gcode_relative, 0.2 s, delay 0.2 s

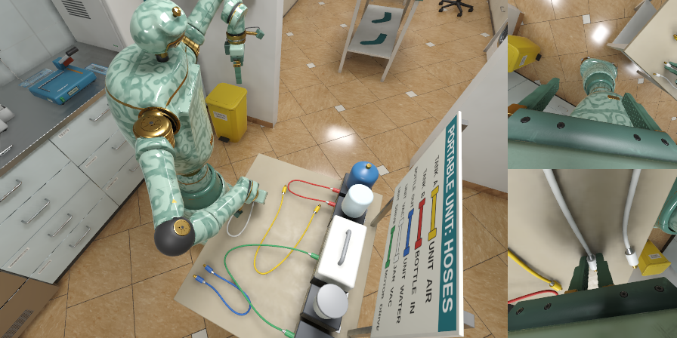R 347 -245 15, 13 40 -91, -94 33 1, 15. L 291 138 336, 0 0 -100, 0 -100 0, 110. Base. Camera 380 -740 898, -4 58 -81, 100 1 -4

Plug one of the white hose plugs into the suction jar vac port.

T1 G91 G1 X-0.2 Y-1.0 Z16.9 A0.0 B0.0 C0.0 S0.0
T2 G91 G1 X0.3 Y-0.1 Z-0.1
